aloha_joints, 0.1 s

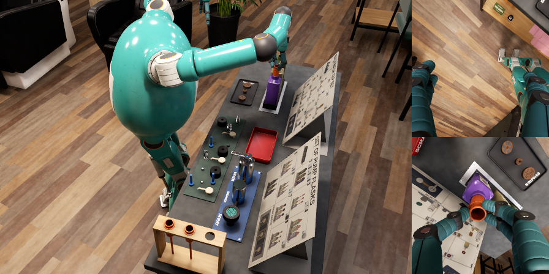R joints 108 35 -84 76 -76 83 138, 511 -10 1033, 4 4 -100, -26 96 3, 18, tips 0 -24 145, 12 11 146, -12 13 146. L joints 113 121 -92 127 -69 95 -62, 267 429 1086, 0 -1 -100, 0 -100 1, 126, tips 0 75 145, 12 -74 147, -12 -74 147. Torso joints 484. Base. Camera -50 -1290 1866, 13 72 -69, 98 -18 0
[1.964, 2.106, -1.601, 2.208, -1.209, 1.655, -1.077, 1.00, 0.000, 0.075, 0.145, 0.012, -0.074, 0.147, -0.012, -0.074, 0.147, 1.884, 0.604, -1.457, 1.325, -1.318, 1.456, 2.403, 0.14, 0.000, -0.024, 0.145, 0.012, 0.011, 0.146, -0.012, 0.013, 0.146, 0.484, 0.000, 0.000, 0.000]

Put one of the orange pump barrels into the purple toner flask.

[1.964, 2.105, -1.601, 2.208, -1.209, 1.655, -1.077, 1.00, 0.000, 0.075, 0.145, 0.012, -0.074, 0.147, -0.012, -0.074, 0.147, 1.867, 0.601, -1.466, 1.333, -1.331, 1.437, 2.407, 0.03, 0.000, -0.013, 0.142, 0.012, 0.002, 0.143, -0.012, 0.000, 0.141, 0.484, 0.000, 0.000, 0.000]
